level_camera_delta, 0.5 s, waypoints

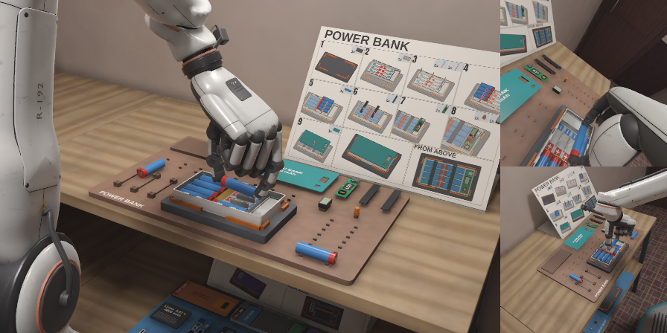R 2 444 884, -8 100 5, 87 9 -49, 39, tips 22 25 177, 21 107 178, 9 64 89, -14 60 79, -31 60 72. Camera 527, 2 43 90, 100 -4 0

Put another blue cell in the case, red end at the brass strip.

R495503503500500501485t500510499i501490499m500500500r500500500l501499501
